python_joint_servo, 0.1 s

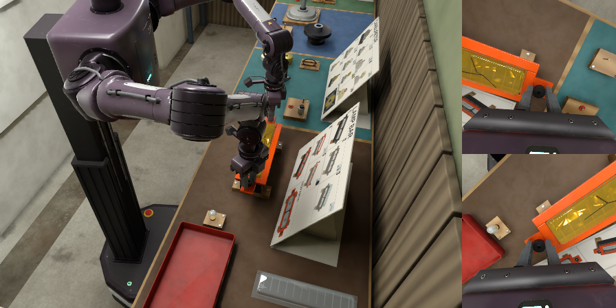R joints 110 31 -131 112 -56 5 -152, 421 -147 111, 0 0 -100, 67 74 0, 25. L joints 93 36 -109 94 -73 1 151, 488 170 110, 0 0 -100, -6 100 0, 25. Torso joints 824. Base. Camera 416 -850 950, -5 69 -72, 100 7 0
right.servo_j([1.916, 0.543, -2.287, 1.956, -0.973, 0.086, -2.651])
right.gripper.move(0.025)
left.servo_j([1.615, 0.635, -1.899, 1.649, -1.268, 0.011, 2.638])
left.gripper.move(0.025)
torso.move(0.824)
base.move(0.000, 0.000, 0.000)

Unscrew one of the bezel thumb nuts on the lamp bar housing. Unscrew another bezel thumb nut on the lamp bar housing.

right.servo_j([1.917, 0.543, -2.286, 1.955, -0.974, 0.088, -2.649])
right.gripper.move(0.040)
left.servo_j([1.615, 0.632, -1.899, 1.647, -1.268, 0.013, 2.630])
left.gripper.move(0.040)
